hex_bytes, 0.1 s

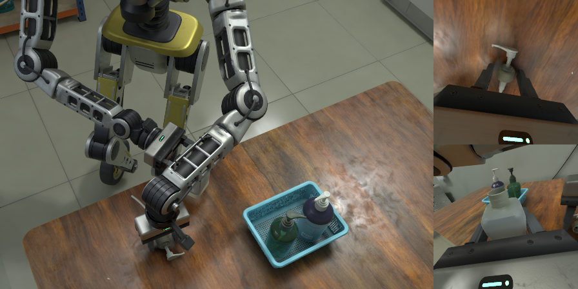R 28 941 644, 87 10 -48, -49 0 -87, 65. L -48 1026 485, 0 100 0, -89 0 -46, 51. Camera 1042, 6 80 60, 100 -8 0

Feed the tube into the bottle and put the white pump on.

800800800800800800815800800800800800800E6D
